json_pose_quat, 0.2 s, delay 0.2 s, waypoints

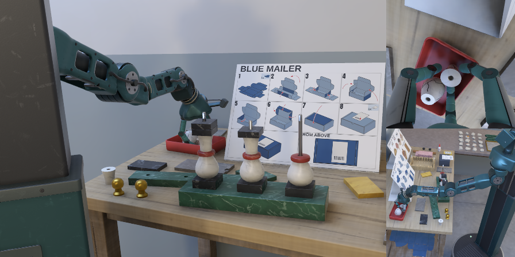R 577 -451 30, 7 -15 -99, -64 75 -16, 42, tips 0 -30 152, 25 15 152, -25 15 152. Base. Camera -714 -151 428, 95 -20 -25, -22 -97 -6
{"arm": {"position": [0.577, -0.451, 0.030], "rotation": [0.007, -0.346, 0.935, -0.083], "gripper": 0.042, "thumb": [0.000, -0.030, 0.152], "index": [0.025, 0.015, 0.152], "middle": [-0.025, 0.015, 0.152]}, "base": [0.000, 0.000, 0.000]}

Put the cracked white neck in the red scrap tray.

{"arm": {"position": [0.577, -0.451, 0.034], "rotation": [0.007, -0.340, 0.937, -0.082], "gripper": 0.045, "index": [0.031, 0.018, 0.153], "middle": [-0.026, 0.015, 0.152]}}
